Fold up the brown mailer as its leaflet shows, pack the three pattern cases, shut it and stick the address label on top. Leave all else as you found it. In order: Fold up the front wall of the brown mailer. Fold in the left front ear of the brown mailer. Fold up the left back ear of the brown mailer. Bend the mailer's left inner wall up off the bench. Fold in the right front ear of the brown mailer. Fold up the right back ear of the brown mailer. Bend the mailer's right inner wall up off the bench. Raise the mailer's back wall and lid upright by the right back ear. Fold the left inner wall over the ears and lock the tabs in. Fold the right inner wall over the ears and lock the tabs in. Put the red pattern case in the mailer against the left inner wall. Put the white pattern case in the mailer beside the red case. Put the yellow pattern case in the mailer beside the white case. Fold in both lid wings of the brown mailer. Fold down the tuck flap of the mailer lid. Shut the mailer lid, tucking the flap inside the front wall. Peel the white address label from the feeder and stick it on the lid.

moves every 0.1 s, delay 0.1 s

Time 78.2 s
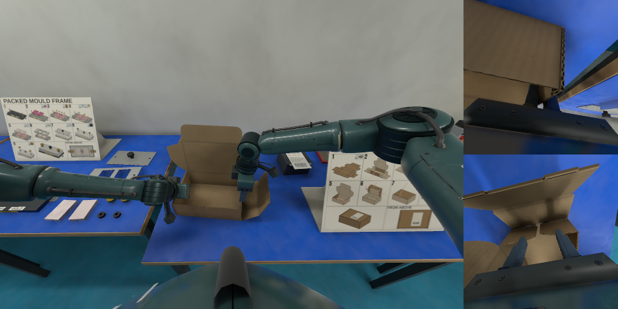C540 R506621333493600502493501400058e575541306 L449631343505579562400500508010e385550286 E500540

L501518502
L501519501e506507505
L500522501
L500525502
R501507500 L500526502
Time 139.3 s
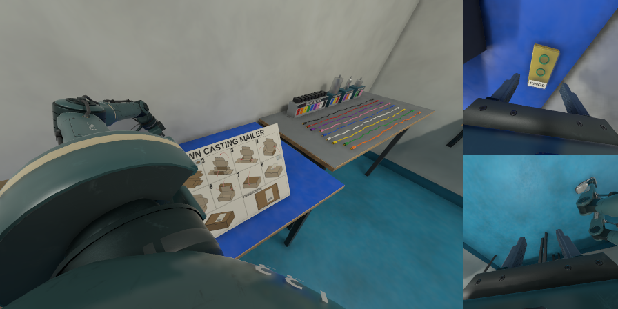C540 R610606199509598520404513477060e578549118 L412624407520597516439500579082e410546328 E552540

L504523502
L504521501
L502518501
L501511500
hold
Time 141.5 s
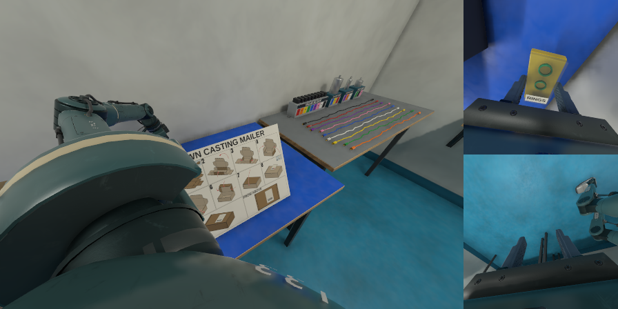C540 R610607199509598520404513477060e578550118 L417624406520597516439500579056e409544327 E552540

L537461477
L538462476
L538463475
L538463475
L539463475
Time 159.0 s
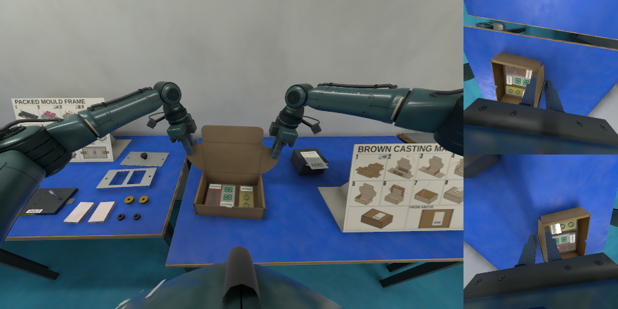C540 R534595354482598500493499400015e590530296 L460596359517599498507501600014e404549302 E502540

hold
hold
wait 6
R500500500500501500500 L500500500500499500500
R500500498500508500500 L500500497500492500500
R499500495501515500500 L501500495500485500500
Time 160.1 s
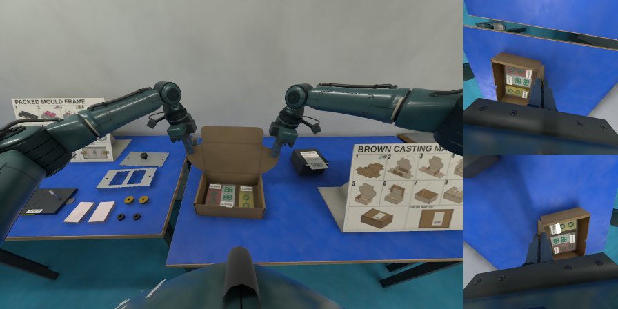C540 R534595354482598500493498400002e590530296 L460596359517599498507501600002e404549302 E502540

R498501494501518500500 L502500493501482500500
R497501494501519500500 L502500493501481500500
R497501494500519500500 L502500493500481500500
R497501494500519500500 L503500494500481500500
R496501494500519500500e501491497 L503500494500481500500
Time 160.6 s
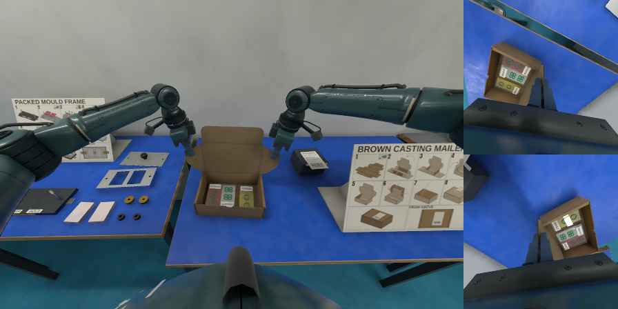C540 R533595351484598506463500407002e593528294 L460596356517599504476500597002e400550299 E502540

R496501494501519500500 L503500494500481500500
R496500495501519500500 L504500494500481500500
R496500496500519500500 L504500494500481500500e498497499
R495500496500519500500 L505500495500481500500e498496499
R494500495501519500500 L504500495500481500500
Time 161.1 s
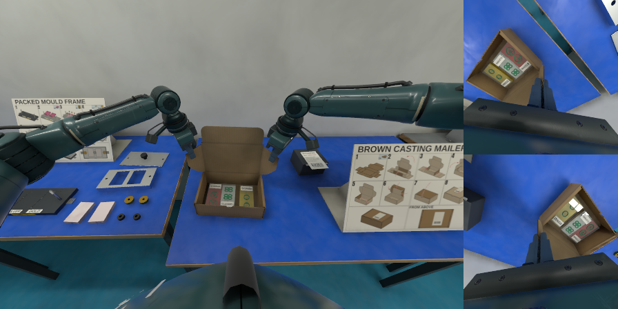C540 R532595348487598512434500425002e593525293 L462596353515598510445500584002e397550298 E502540

R494500495501519500500 L505500495500482500500
R494500496500518500500e494491501 L505500495500482500500
R495500497500518500500 L505500495500481500500
R495500496501519500500 L505500495500481500500
R494500496501519500500 L506500496501481499500
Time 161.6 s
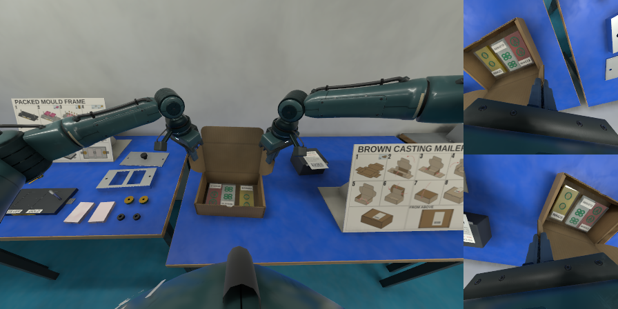C540 R529595346491598516413500451002e591521293 L464596350511598515420499561002e397549298 E502540

R494500497501519500500 L505500496501481499500
R494500498501519500500 L505500497501481499500
R494501498501519500500e489492502 L506501497501481499500
R495501497502519500500 L506501496501481499500
R494501496503519500500 L506501496502482499500
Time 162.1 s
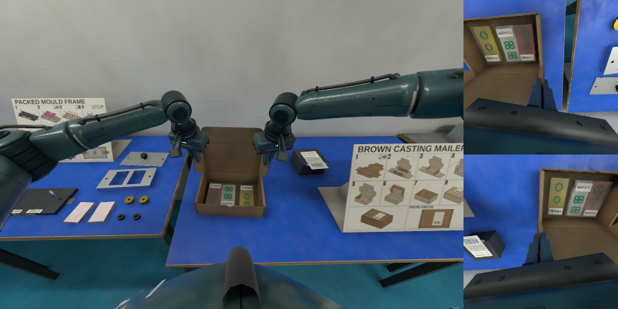C540 R526596344497598519401500483002e587518294 L467596348506598520405500531002e399549299 E502540

R494501496505518500500 L505502495504482499500
R494503495507517500500 L505503494506482498500e500500500
R496504493510514500500 L503505491509485498500
R497506490513511500500 L502507489512490498500
R499509487516506499500 L500509486516495498500
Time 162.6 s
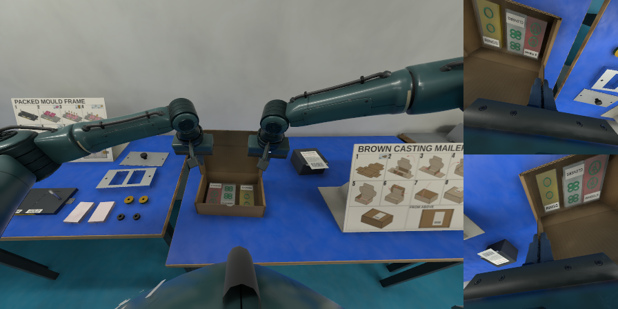C540 R522597342502596529401499513002e582514294 L470597345501595530400501501002e400550299 E502540

R500510486518501498500 L498510485518499499500
R501511485518499497500e497506504 L497511486518501499500
R501512486518499497500e495513508 L497512487518502499500
R501513488517498497500e492516510 L497513488517502500500
R501512491515498496500e492520511 L497512490515502500500
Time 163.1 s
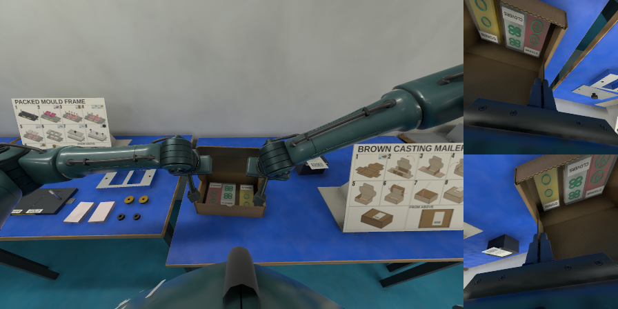C540 R522602334505582558401496514002e581515295 L470602338503581558400504500002e394556294 E502540

R501508494509499497500e495514507 L498508494509502500500
R501503498504500499500e497507503 L499504497504501500500
hold
L500500500
L500501500500500500540
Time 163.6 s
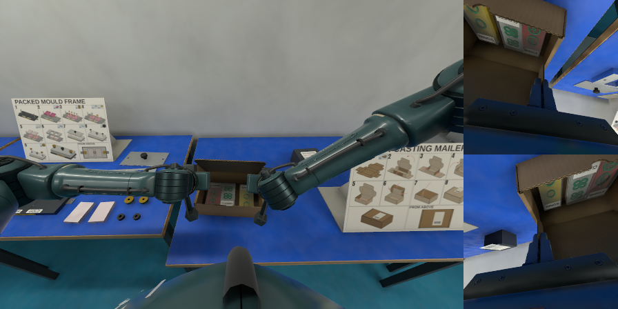C540 R522605332505572569401497510002e579520298 L469606335504572570400503503002e392559292 E502540

L500500500500500500540
L500500500500500499540
L500500500500500499540
L500500500500500500532
hold
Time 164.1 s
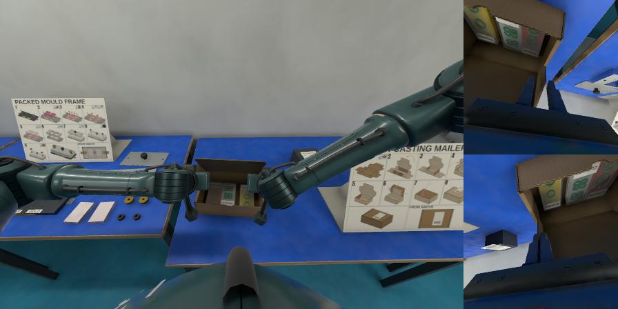C540 R522605332505572569401497511002e579520298 L469606335504572569400503503031e391559292 E502540

hold
hold
L500499499
L500492493
L499484486500499499500
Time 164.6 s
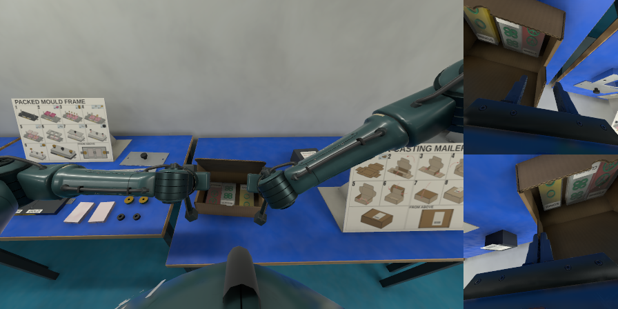C540 R522605332505572569401497511002e579520298 L469606335504572569400503503054e392559292 E502540

L497480483498499497500
L495481485495499494500e487487492
L493487492491499491500
L492492499489499488500
L492495502487499486500
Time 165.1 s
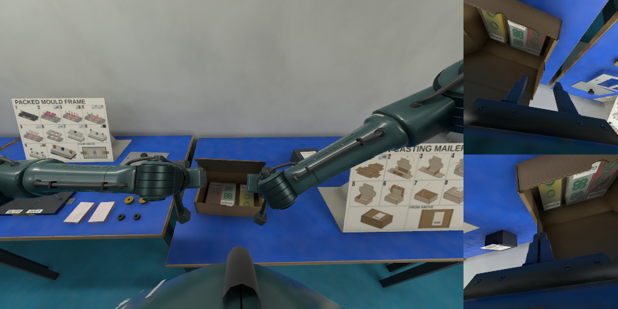C540 R522605332505572569401497511002e579520298 L467597329509576565401511501054e387555289 E502540

L492496503487499485500
L492495503488498485500
L492495503488498486500
L493495503488499486500
L493495503487499485500
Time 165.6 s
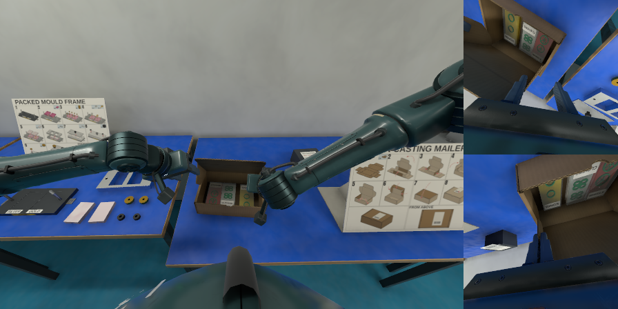C540 R522605332505572569401497511002e579520298 L463595330528584547407536493054e377552278 E502540

L492495503487499485500
L492494503488499485500
L492494503488499486500
L493494503487499486500
L494494502487499486500
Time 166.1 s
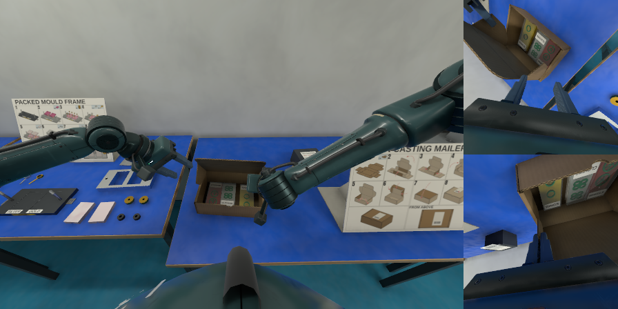C540 R522605332505572569401497511002e579520298 L459592332550582529419556480054e372551270 E502540

L495494502488498485500
L497495501488498485500
L500495501488499485500
L501496500487499486500
L503497500487499486500
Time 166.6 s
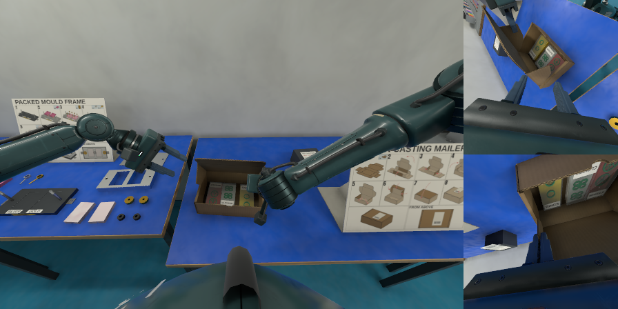C540 R522605332505572569401497511002e579520298 L457589333570570513437569464054e371553267 E502540

L504497500488499485500
L505497499488499485500
L504497499488499486500
L504497500488499486500e502506502
L505497500488499485500
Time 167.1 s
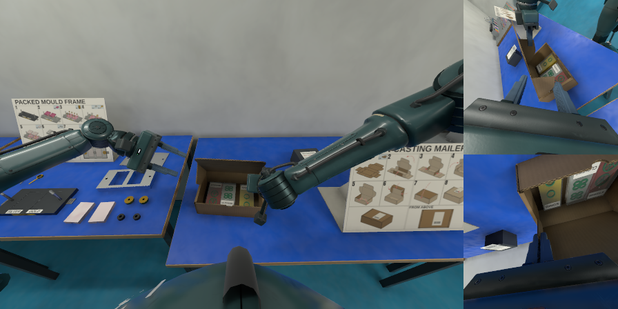C540 R522605332505572569401497511002e579520298 L459587333586552501457573447054e372557268 E502540

L505497500487499485500
L504497500487498486500
L504497501488498486500
L504496501488499485500e506518501
L504496501488499485500e507522500
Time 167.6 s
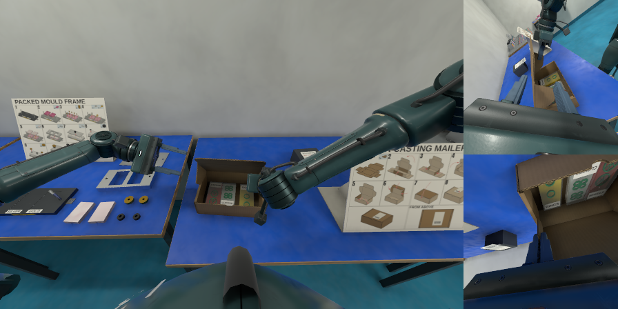C540 R522605332505572569401497511002e579520298 L461585333596527495477568430054e373562269 E502540

L505497500487499486500e508523499
L507497500488499487500e509523500
L514497500492499490500e509521500
L522499499496499495500e510519502
L525499499e511517503
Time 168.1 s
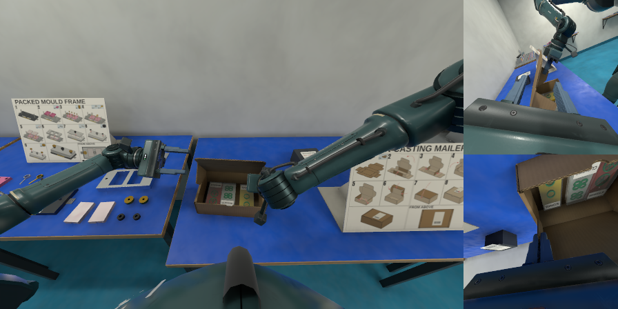C540 R522605332505572569401497511002e579520298 L465583333600502493493555417054e378573269 E502540

L522500499e510515503
L513500499500500499500
hold
L500500500500500500500
hold
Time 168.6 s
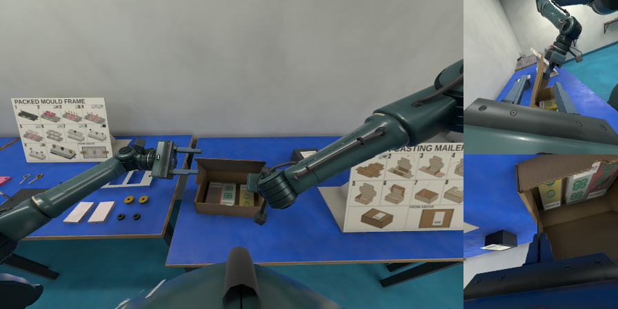C540 R522605332505572569401497511002e579520298 L473583332600500494495555416054e382579270 E502540

R500500500500501500540 L500500500500500500460
R500500500500501500540 L500500501500500500460
R499500500501500500540 L500500502500500500460e503504500
R499500500501500500540 L500501501500501500460e504506500
R500500500500500500540 L501502500500501500465e504506500
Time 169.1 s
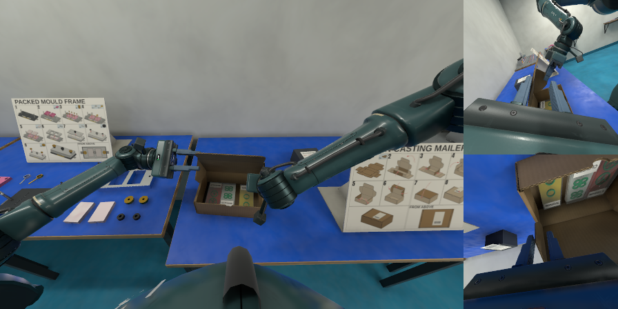C540 R522605332506572569401497511030e579520298 L473583333600500494495555416031e382580270 E502540

R501500500500500500540 L501501501e504506500
R501499499500500500540 Le504506500
R500493493500500500538
R500485487 L501502500501501500500e504506499
R506482486497497499500 L500504497508501500500
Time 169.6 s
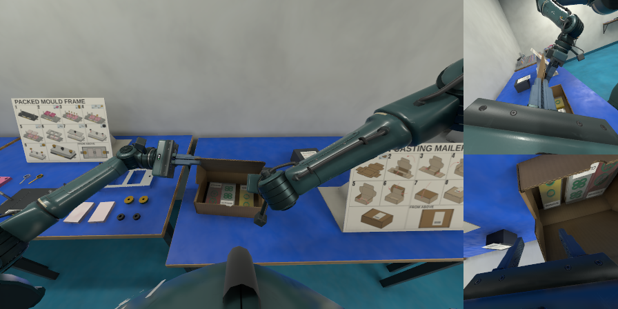C540 R522603330505572569401497511075e579520298 L474583333600500493494555417002e384583270 E502540

R513486489494493499500 L500506495514500499500
R521493495491489499500e543495476 L500508493518500499500
R526499499489487498500e553510473 L500509493519500499500
R529502503489485498500e555518469 L500509494519500499500
R529503504489485498500e548520468 L500509494519500499500
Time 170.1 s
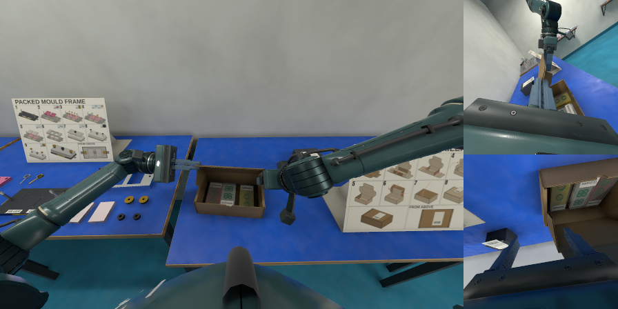C540 R531598326497580559400500495090e595517288 L473586330600500492495575434002e385586268 E502540

R525503504490484498500e537518471 L500509494520500499500
R520503503491484498500e528515476 L500508494520500499500
R512504504494483498500 L500508494520500499500
R504506504497482499500 L500509494519500499500
R497508504498481499500e505507497 L500509495519500499500
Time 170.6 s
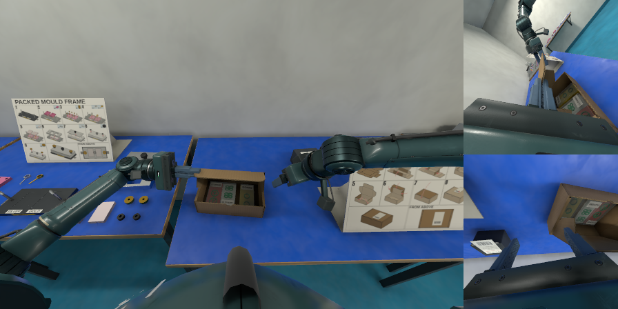C540 R541600328484588544406500466090e613525275 L473590327600500492497593462002e385590264 E502540

R494509504499481499500e502511501 L500509495519500499500
R492509505499481499500e500510504 L500509495520500499500
R492508504499481499500e498506505 L500509496520500499500
R492508504500481499500e496503506 L500509496519500499500
R492509504500482499500 L499510496519500499500
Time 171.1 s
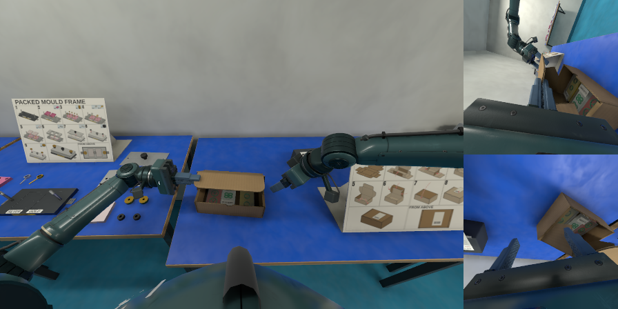C540 R538604331471589535423500437090e614529275 L473595324600500492500600495002e387594260 E502540

R492509504500482499500 L500510497519500499500
R491509504500481499500 L500509498519500499500
R492509503499481500500 L500509498519500499500
R492508503499481500500 L500509498519500499500
R492508503500481499500 L500509499519500499500
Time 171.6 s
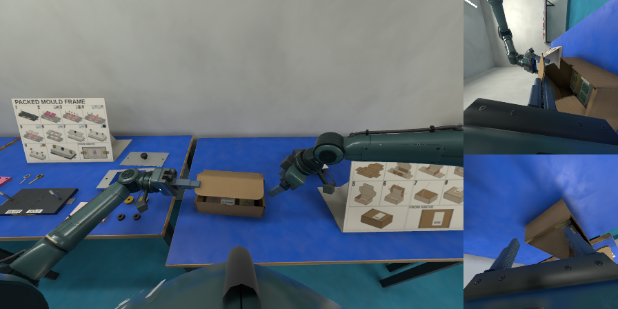C540 R534609333462590523448500415090e611531279 L473599323600500492502596528002e390598257 E502540

R492509504500481499500 L500508500520500499500
R493509504500481499500e490507511 L500508500519500499500
R493509503500482499500 L500508500519500499500
R493508503500482499500 L500507501519500499500e504504499
R493508503499483500500 L500507501519500499500e504503499
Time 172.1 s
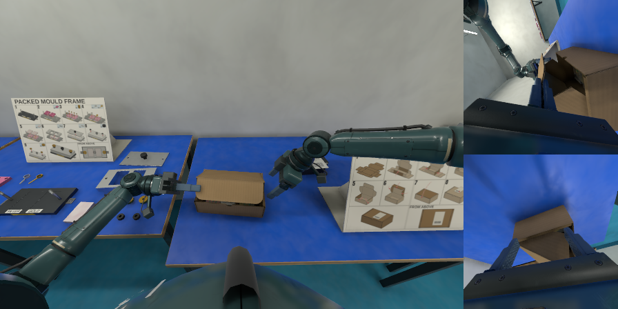C540 R530613334459591509479500402090e607535284 L473603323600500492505581558002e393601256 E502540

R496506502499488500500 L500508501519500499500
L500508502519500499500
R500500500 L500506502519500499500
L500506501518500499500
L500505501512500500500
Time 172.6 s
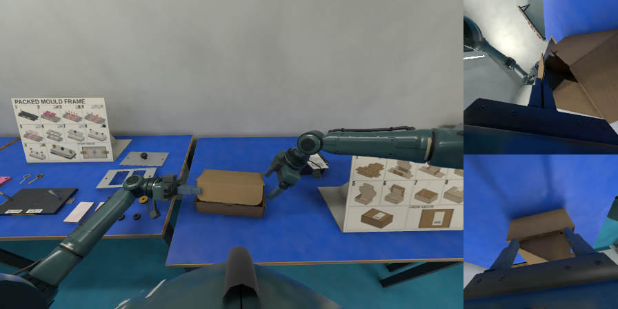C540 R528615335458591503493500400090e604539287 L473606323600499492507557582002e396604256 E502540

L500501501504500501500
L500496501493500502500
L500492501485500502500
L500490501482499502500
L500490501481499502500
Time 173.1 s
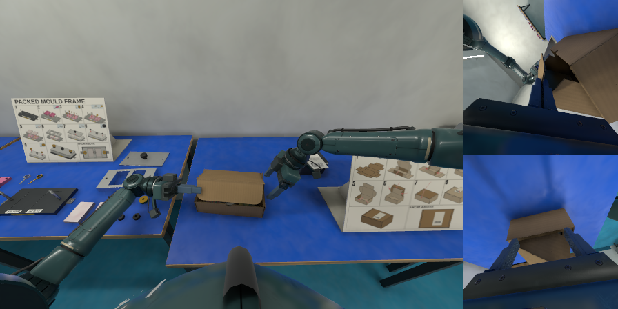C540 R528615335458591503492500400090e604539287 L473605324600499492506564577002e397604256 E502540

L500489501481500502500
L500489501481501502500e491490506
L500489502481500502500
L500490502481500502500
L500489503482500502500
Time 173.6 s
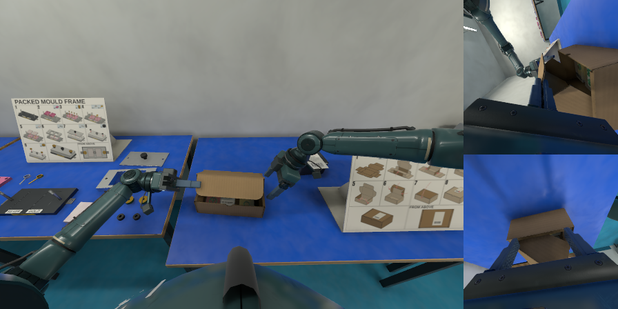C540 R528615335458591503492500400090e604539287 L473600325600500493504587550002e393600258 E502540

L500489504482501502500
L500489505481500502500
L501488505481500502500
L501489505481500502500
L500489505482500501500
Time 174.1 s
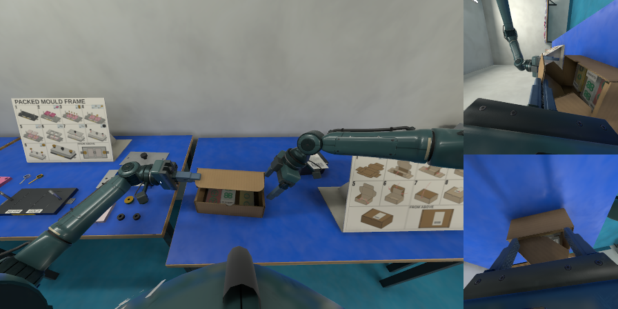C540 R528615335458591503492500400090e604539287 L473594327600500493501598517002e390596261 E502540

L500493503489500501500
hold
hold
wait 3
R501500500
L501501499
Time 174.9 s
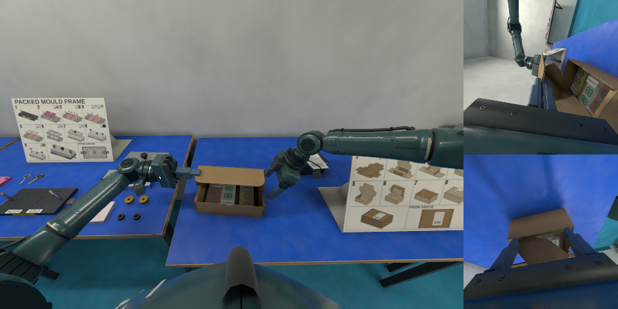C540 R528615335458591503492500400090e604539287 L473592328600500493500600504002e389595263 E502540

hold
L501500500
hold
R500501500 L500500500500500500514
R497507501
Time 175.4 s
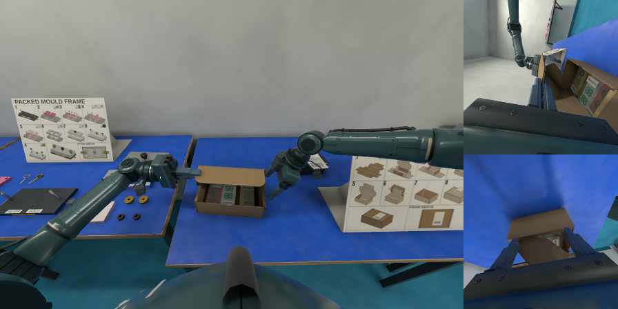C540 R529615335458591503492500400090e605539287 L474592328600500493500600504002e389595263 E502540

R494513503
R495515503
R498514501 L499500501499500500500
R500512500 L494496504493500501500
R500513499 L488492508486500501500
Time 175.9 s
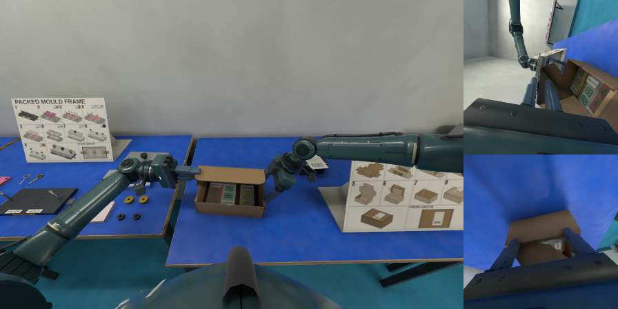C540 R527620336457590503492500400090e602542289 L473591328600500493500600503016e389595263 E502540

R501514499500500499500 L481491510485500501500e491486506
L477492511487501501500
L478490510494504503500
L483489508501508505500
L492489505507511506500
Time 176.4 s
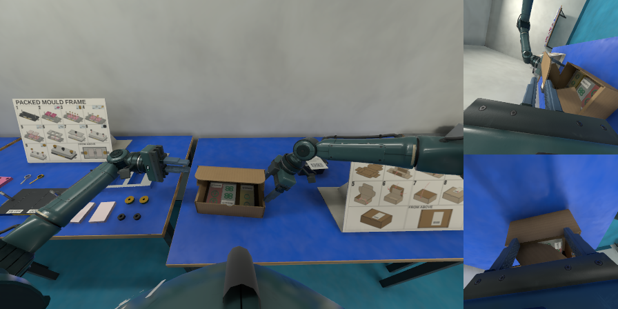C540 R527621337456590504492500400090e603543289 L463587333599502489496599484016e386589267 E502540

L499490503510513506500
L503491503512514506500
L503491503513513506500
L503490503513513505500
L503491503512513505500
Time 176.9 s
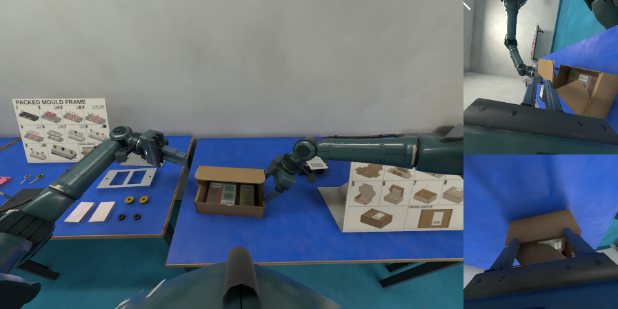C540 R527621337456590504492500400090e603543289 L463581334593517468484599507016e391583279 E502540

L503491503512513506500
L502491503513513506500
L502491503513514506500
L502491504512514506500
L502491504512513506500e510479518
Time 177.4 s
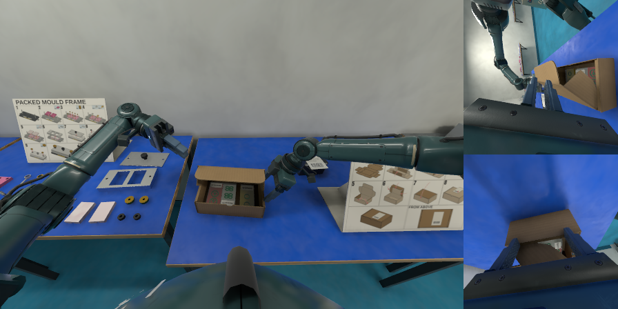C540 R527621337456590504492500400090e603543289 L464576334581535453479592533016e397576290 E502540

L502491504513513506500e506474516
L502491505513513506500e505470515
L502491505511512505500e505470513
L501495504507508503500e503481507
hold
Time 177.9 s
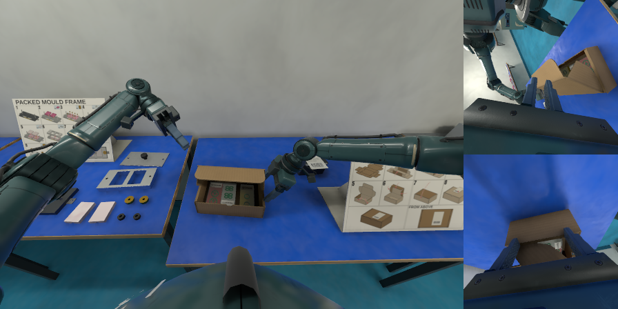C540 R527621337456590504492500400090e603543289 L465571336565554446481580557016e401563298 E502540

hold
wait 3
L500501502
L500501503
hold
hold
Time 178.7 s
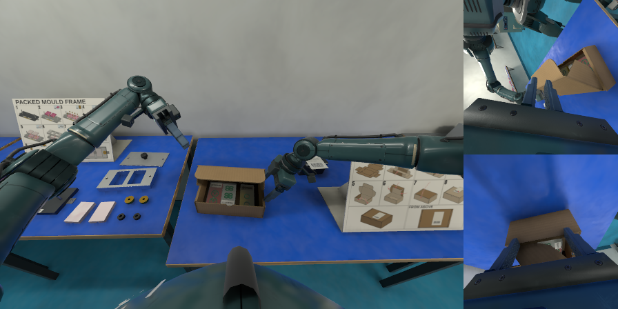C540 R527621337456590504492500400090e603543289 L465571336564554446482579558016e402561299 E502540

hold
L512504501505503502540e503494503
L523506499510507504540e507490506
L531507498513510505540e513489509
L533508498514510505540
L535508498515511505535
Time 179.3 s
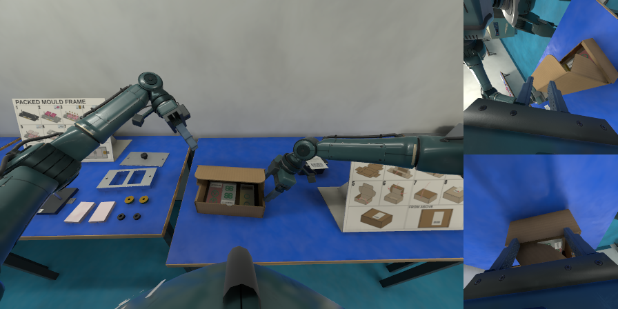C540 R527621337456590504492500400090e603543289 L472572335557564448484571568035e405558302 E502540

L536509498515511506500
L536508499515511506500
L535508499515510506500
L535507499515510505500
L535508499514511505500
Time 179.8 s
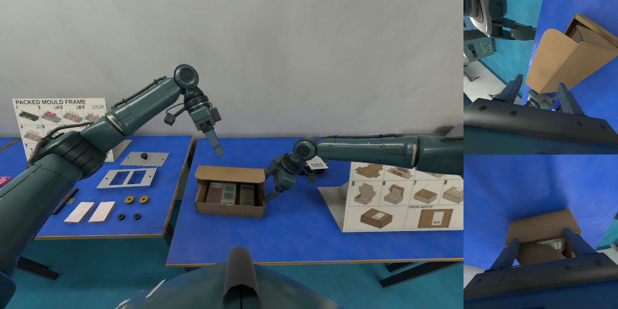C540 R527621337456590504492500400090e603543289 L491576334540582458493548587070e417554307 E502540

L535508500514511505500e527488507
L534510500514510506500
L526520500511507504500
L516530500507505502500
L506534499
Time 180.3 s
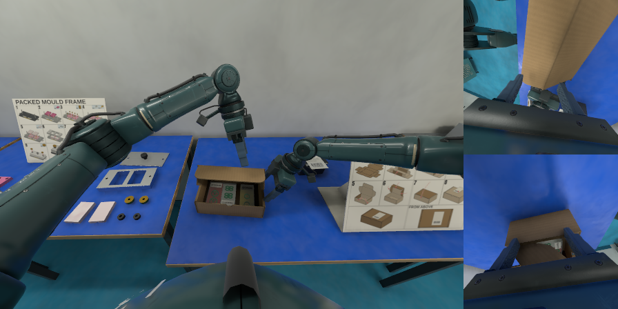C540 R527621337456590504492500400090e603543289 L508582332525593474506525597070e431550310 E502540

L501530497502501500500
L499527496504500500500
L499525495508499499500
L499524497513499499500
L500523500517500499500
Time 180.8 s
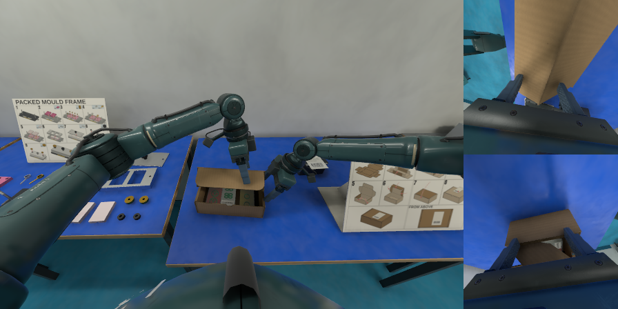C540 R527621337456590504492500400090e603543289 L509597330525595482508517598070e429558309 E502540

L500524503518500499500
L500525506516500499500
L500525509512500499500
L501522511508500500500
L500515509504500500500
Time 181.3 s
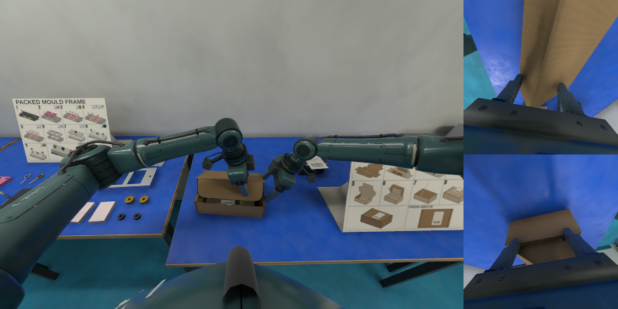C540 R527621337456590504492500400090e603543289 L510608331527596508508489599070e422563307 E502540

L500507506502500500500
L500507502507500500500
L499510497513500499500
L499511492513500499500
L499509487509500499500
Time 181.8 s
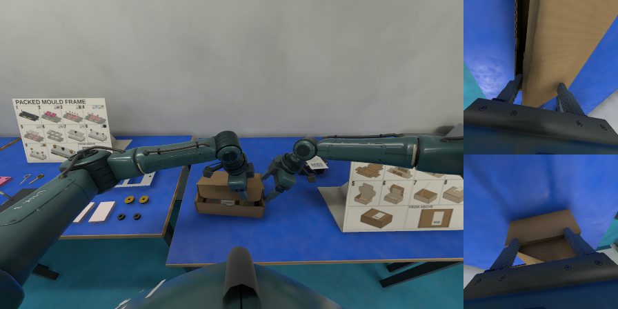C540 R527621337456590504492500400090e603543289 L510613331528594520508477597070e420566305 E502540

L499510484
L499511482499500500500
L499515488497500501500
L499517494
L500518498
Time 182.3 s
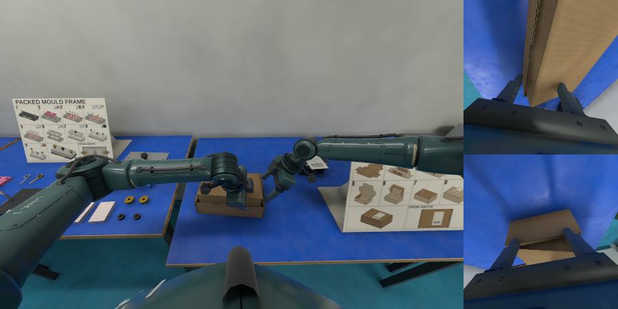C540 R527621337456590504492500400090e603543289 L509618324529592528508469595070e418569303 E502540

L500518499
L500513500
L500506500
hold
hold
